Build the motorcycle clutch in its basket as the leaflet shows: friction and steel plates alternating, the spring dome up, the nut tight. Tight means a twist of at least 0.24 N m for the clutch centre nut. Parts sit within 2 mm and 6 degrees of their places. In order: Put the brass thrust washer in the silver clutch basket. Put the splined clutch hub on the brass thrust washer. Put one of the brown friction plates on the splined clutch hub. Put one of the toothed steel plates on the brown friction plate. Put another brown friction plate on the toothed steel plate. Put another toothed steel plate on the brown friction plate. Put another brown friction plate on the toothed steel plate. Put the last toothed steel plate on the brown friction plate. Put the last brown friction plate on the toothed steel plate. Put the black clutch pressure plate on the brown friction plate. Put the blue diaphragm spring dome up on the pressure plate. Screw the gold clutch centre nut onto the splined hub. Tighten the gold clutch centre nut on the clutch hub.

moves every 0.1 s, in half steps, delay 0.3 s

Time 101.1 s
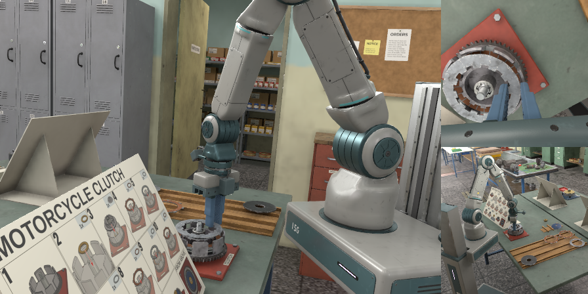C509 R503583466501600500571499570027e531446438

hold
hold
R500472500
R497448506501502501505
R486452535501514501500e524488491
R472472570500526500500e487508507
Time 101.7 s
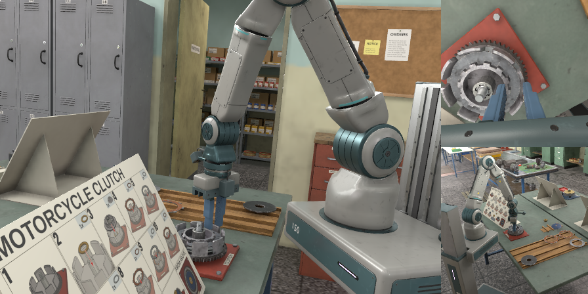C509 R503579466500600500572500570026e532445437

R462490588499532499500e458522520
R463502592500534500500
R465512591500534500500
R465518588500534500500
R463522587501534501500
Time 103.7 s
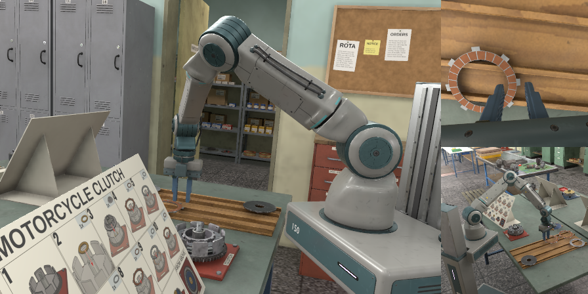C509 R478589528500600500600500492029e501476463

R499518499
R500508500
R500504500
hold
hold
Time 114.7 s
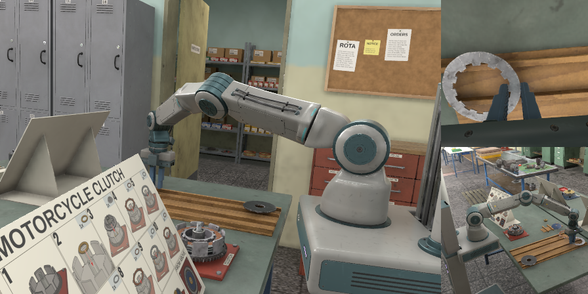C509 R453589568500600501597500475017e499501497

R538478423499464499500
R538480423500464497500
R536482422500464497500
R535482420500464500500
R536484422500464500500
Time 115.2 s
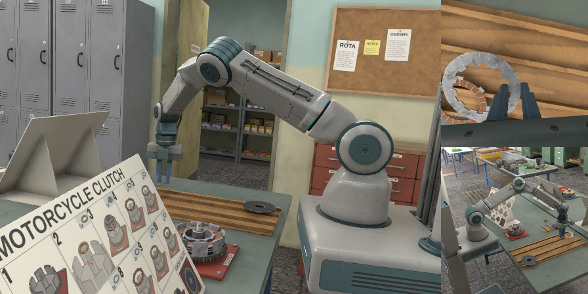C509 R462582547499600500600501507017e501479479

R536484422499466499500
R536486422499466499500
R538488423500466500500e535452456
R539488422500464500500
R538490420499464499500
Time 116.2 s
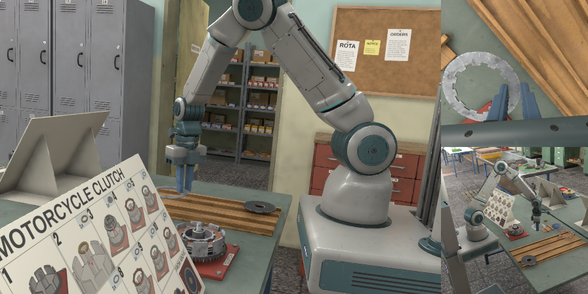C509 R484575502500600500571500571017e522451457

R538500420499466499500
R538504420499464499500
R535508423500466500500
R530510436500472500500
R524510450499478499500
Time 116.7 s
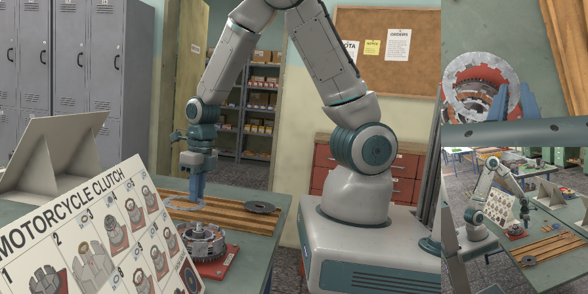C509 R494575480500600500543500590017e533443451

R514506474499488499500
R504502493500496500500
hold
hold
R499518496
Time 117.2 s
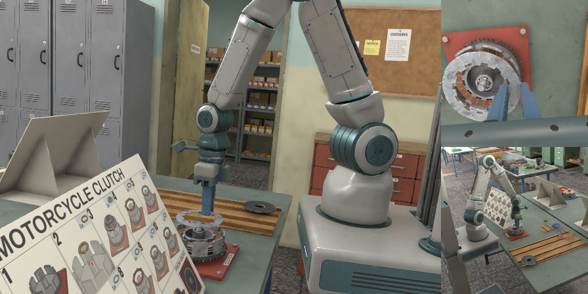C509 R499577470500600500527500596017e536442448

R499534493
R499532496
R500520500499500501510
R500508500499500501507
R500502500
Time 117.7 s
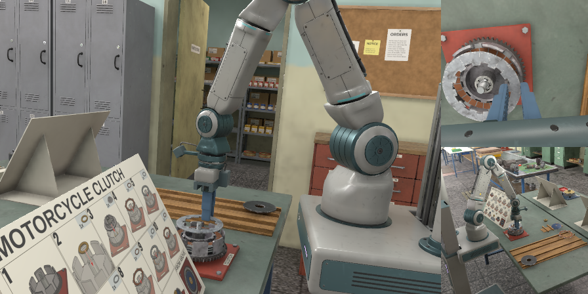C509 R499582469500600500527499596017e531444449

hold
hold
hold
hold
hold
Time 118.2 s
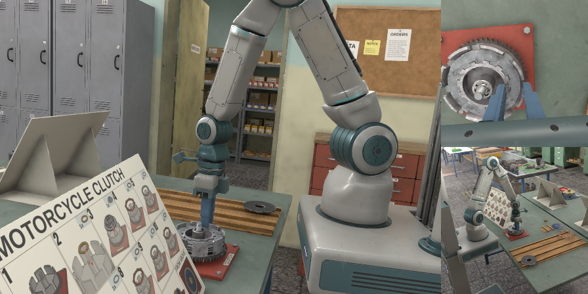C509 R499583469500600500527500596024e530445450

R500472500
R496448504500502500505
R482452522500514500500
R466472543500528500500e496504493
R456488555500534500500e475514496
R456494555500536500500e463520505
R457500554500536500500e460524510
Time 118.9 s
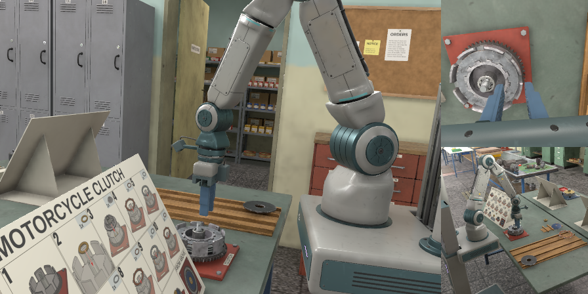C509 R497575472500600500534500594029e536442448

R455504554500536500500
R455506554500534500500
R456506555500534500500
R456508555500536500500
R456510552500536500500
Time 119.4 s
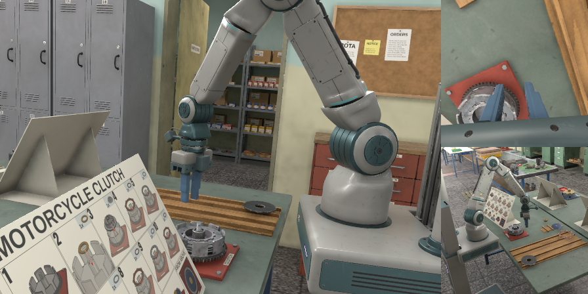C509 R483574488500600500566500575029e525449450

R457512554501534501500
R457514554501534501500
R457514554500534500500
R456514552500536500500
R456516552501536501500
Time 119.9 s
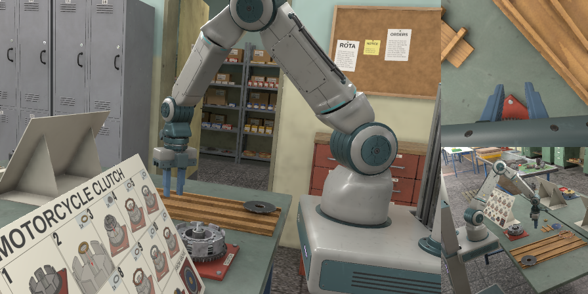C509 R471577503500600500587500549029e513459454

R456516552501534501500
R456518552499534501500
R457518554499536501500
R459520553501536501500
R457520551501534501500
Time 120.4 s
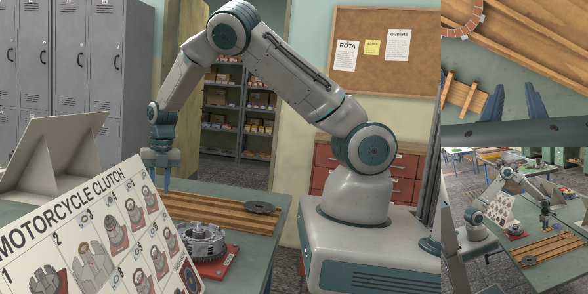C509 R459581518500600500598500517029e502473461

R457522551500534500500
R460522551500534500500
R466520543501528501500
R474516530500522503500
R485510517500512503500
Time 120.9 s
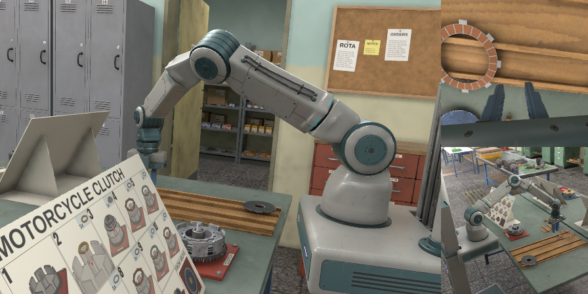C509 R448586531501600500599499487029e495489471

hold
R500500500500500500500
hold
R500500500
R500502500
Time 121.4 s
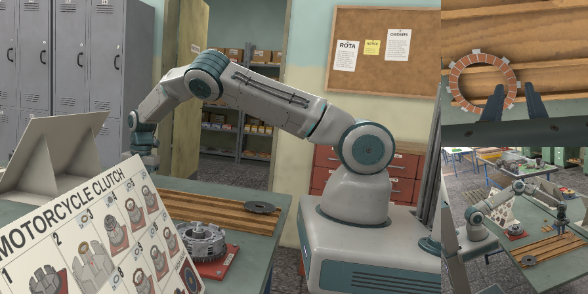C509 R443589536500600500596500474029e493494474

R500514500
R500528500500502500500e492522500
R500528500
R500520500
R501510501
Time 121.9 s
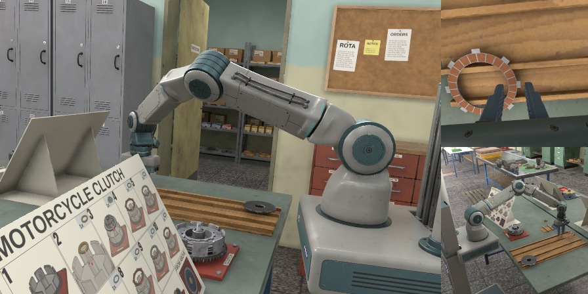C509 R443592536500600500596500473029e493496475

hold
R500502500
R500500500500500500471
R500500500
hold
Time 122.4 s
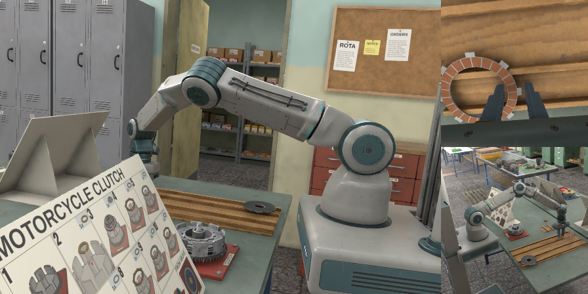C509 R443595536500600500596500473029e492498475

hold
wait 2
R500474500
R504450496500498500500
R526446470500488500500
R550456442500480500500
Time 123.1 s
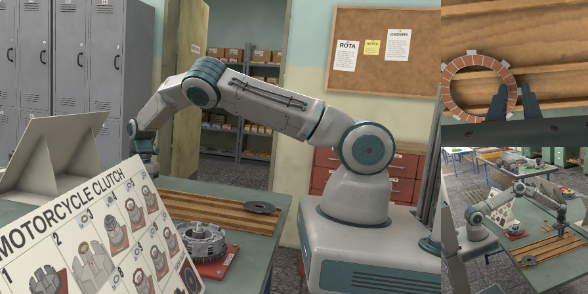C509 R443593536500600500596500473020e492497475

R563462427501476499500
R566468424501474499500
R566474424500474500500e539428442
R566476424499476499500
R566478424500476497500
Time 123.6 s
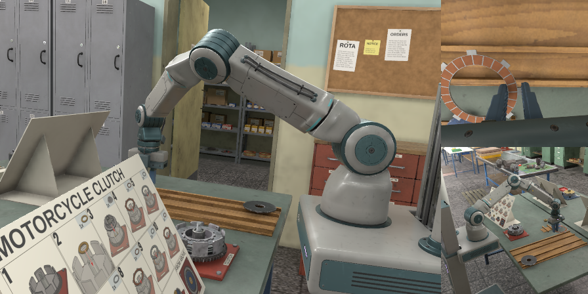C509 R456582522499600500600501490019e500477462

R566480424501474499500
R567482423500474500500
R567484423499476499500
R566488424499476499500
R565490423499474499500
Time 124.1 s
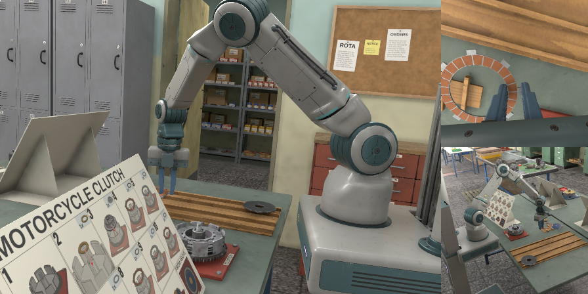C509 R472577503499600500599501512019e514459449

R567492423501474499500
R567494423501476499500
R566500421499476499500
R564506426499476499500
R556510437500480500500
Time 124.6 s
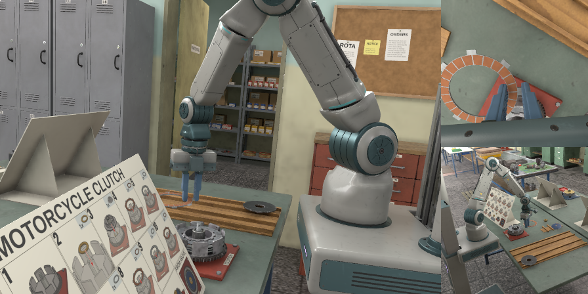C509 R491574482500600501594500535019e531446442

R541512450500484500500
R522508474
hold
hold
R500500500
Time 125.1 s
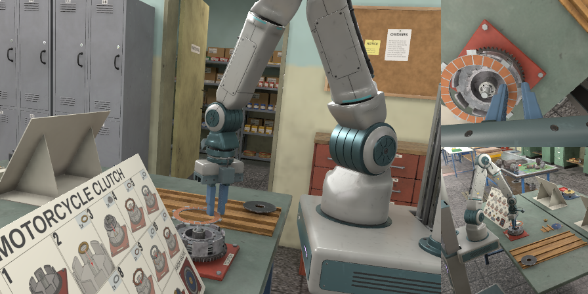C509 R506576465500600501585500552019e540441439

R500504500500498500500
R501520499
R503536500e463520505
R501534501
R500520500500500500510
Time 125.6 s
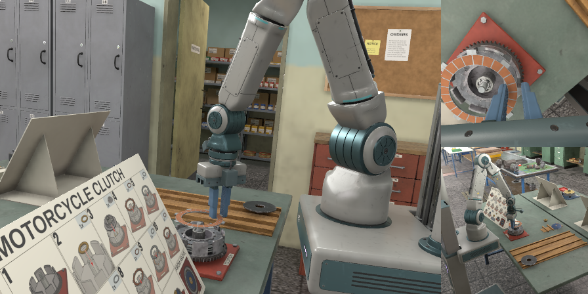C509 R506578464500600500585500553019e538442440

R500508500499500501507
R500502500
hold
hold
hold
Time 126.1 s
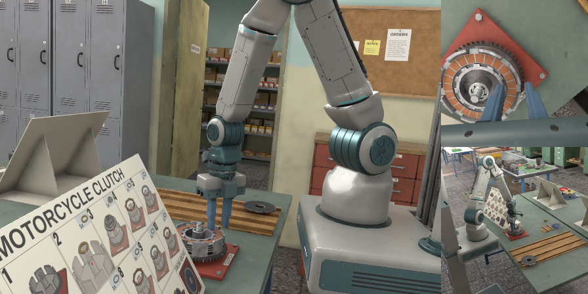C509 R506583465500600500585500553026e533445442

hold
R500472500
R501448507500500500540
R511452541500494500540
R520470583501486499540
R529486604500482497540
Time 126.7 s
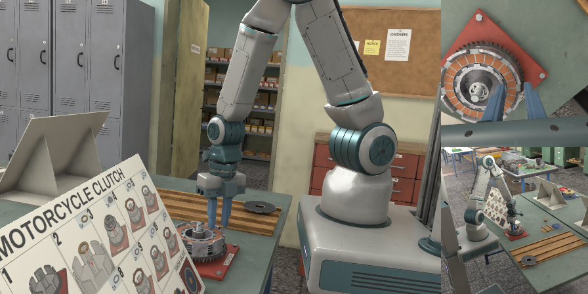C509 R506578465499600500585501553028e539441440

R538498604500482500540
R547506599500482500512
R551510595501482499500
R557514589501482499500e490508562
R564518585501482499500e494510566
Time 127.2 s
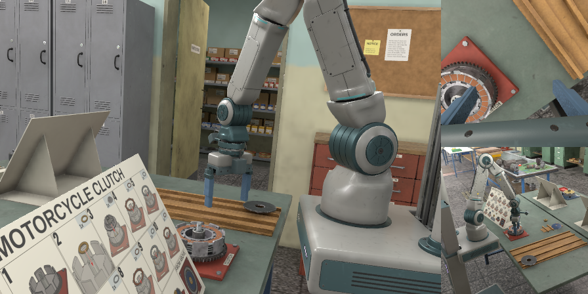C509 R514574488499600499577501564110e541439456

R564520585501482499500e498512574
R561522588500482500500e500516579
R557526589500482500500e502522584
R551528592501482499500e506526585
R548528592501482499500e509530585
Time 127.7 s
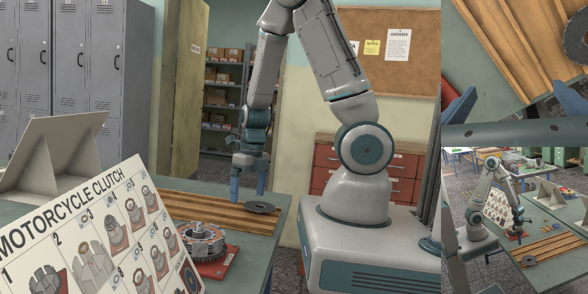C509 R529578512500600500565500576110e540442476

R547530588500482500500e512532582
R540528575500486500500
R529524557500490500500
R515512530501494499500
R505504509
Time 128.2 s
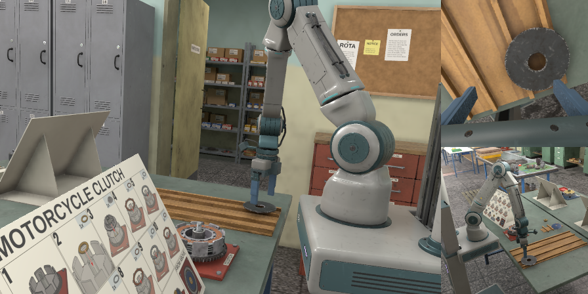C509 R544587538500600499550501587110e542450498

hold
R500500500501500501500
hold
hold
R499516496
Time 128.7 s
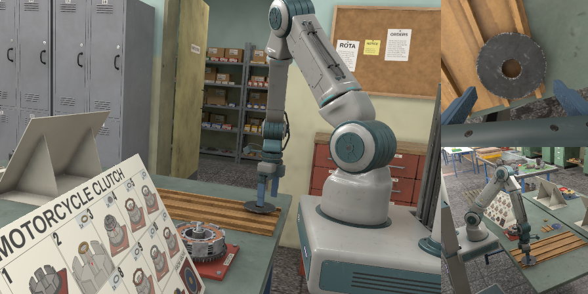C509 R546589542500600500547500588110e543452502

R500530494
R502530496
R499522499
R490512504
R481504509
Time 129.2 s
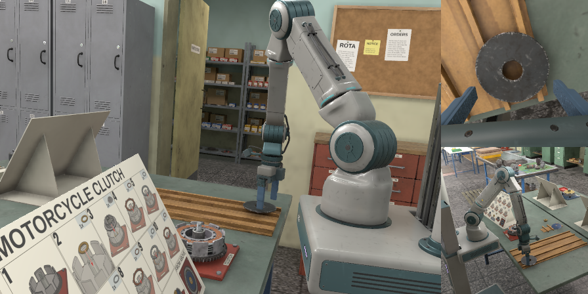C509 R546594541500600500547500588110e543455506

R481500509
R490500507
R496500504
hold
hold
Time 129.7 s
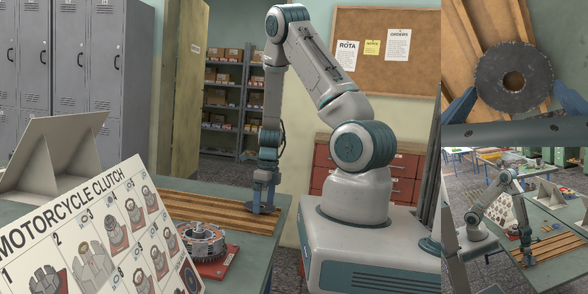C509 R543595543500600500547500588110e541457507

R500500500500500500460
R500500500500500500460
R500500500500500500490
R500500500500500500490
R500500500500500500490
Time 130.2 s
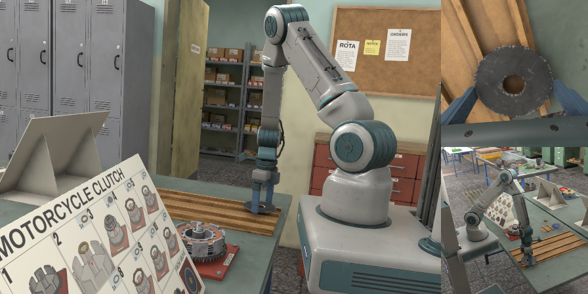C509 R542595543500600500547500588106e540457507

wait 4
R500474500
R496450493
R481446463500494500500
R464456430500486500500
R453464415500484500500
R452468411500484500500
